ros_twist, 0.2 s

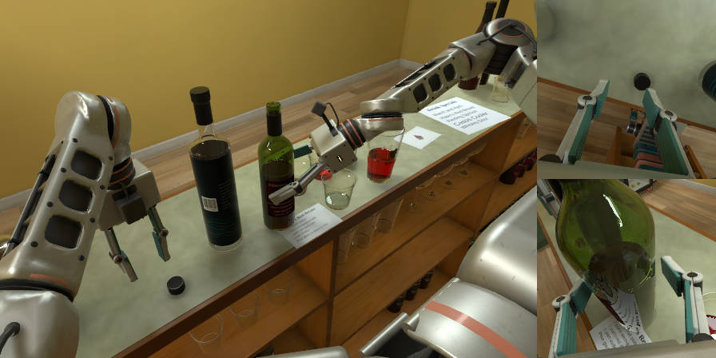R 534 144 115, 41 76 -50, 88 -48 0, 97. L 506 446 105, -1 0 -100, 11 -99 0, 52. Camera 28 495 568, 67 -45 -59, -59 -81 -5

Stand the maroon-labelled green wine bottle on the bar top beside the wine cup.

right_twist: {linear: {x: -0.064, y: -0.124, z: 0.049}, angular: {x: 0.00, y: 0.00, z: 0.00}}
right_gripper: {position: 0.097}
left_twist: {linear: {x: 0.000, y: 0.000, z: 0.000}, angular: {x: 0.00, y: 0.00, z: 0.00}}
left_gripper: {position: 0.052}
